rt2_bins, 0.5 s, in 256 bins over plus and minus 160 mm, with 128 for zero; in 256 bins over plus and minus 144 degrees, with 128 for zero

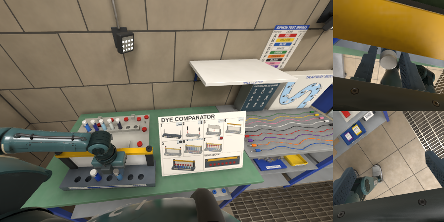R 201 -368 864, 33 1 -94, -2 -100 -1, 110. L 280 289 901, -1 0 -100, 30 -96 0, 36. Base. Head 15 40. Camera 111 22 1438, 74 20 -64, 26 -97 0

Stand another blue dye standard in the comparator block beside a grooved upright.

0 128 128 128 128 128 128 0 136 132 180 128 128 128 172 128 128 128 128 128
